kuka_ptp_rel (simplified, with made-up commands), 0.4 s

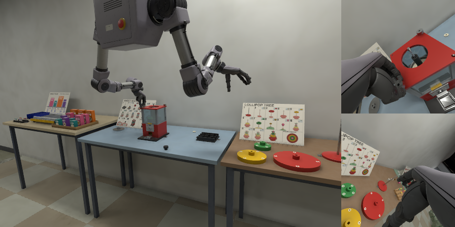R joints 5 12 122 146 92 -150, 479 -353 434, 5 -38 -92, 70 -64 30, 96, tips 15 -12 123, 26 105 124, 5 106 125, -16 106 122, -40 102 103. L joints -4 22 95 10 -56 18, 463 428 270, -2 2 -100, -97 -23 1, 16, tips 16 -31 124, 22 -61 125, 5 -62 125, -12 -41 57, -27 -39 52. Torso joints 775. Base. Camera -695 -764 524, 77 60 -20, 61 -79 -4

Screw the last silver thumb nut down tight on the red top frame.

R: PTP_REL {A1 0.00, A2 0.09, A3 0.03, A4 0.06, A5 0.05, A6 0.01}
L: PTP_REL {A1 7.61, A2 10.89, A3 -9.08, A4 45.49, A5 -9.23, A6 -61.22}
L: GRIP(0.7)
L: SET_thumb({thumb_x -1.0, thumb_y 0.4, thumb_z 0.0})
L: SET_middle({middle_x 0.0, middle_y -1.0, middle_z 1.0})
